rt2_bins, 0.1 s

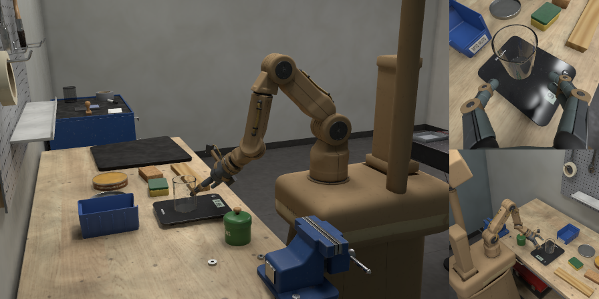R 389 -145 94, 45 -60 -67, -80 -60 0, 76, tips 0 -47 122, 10 43 122, -10 43 122. Camera 722 1049 580, -31 -91 -29, -95 33 -2

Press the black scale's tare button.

0 116 122 127 129 128 119 88 128 129 127 128 128 128 128 129 130
